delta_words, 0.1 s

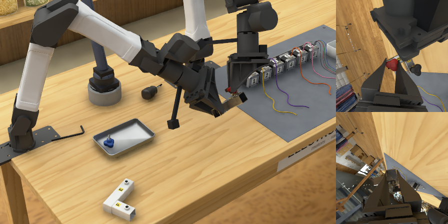R 144 888 1192, 81 58 10, -55 71 44, 25. L 181 832 1222, 3 82 -57, -6 57 82, 28. Camera 986, 1 60 80, 100 -2 0

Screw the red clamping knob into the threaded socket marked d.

R right 0 tipaway 0 close 10 L left 1 down 1 away 1 tipaway 13 cw 18 tipright 11 close 2
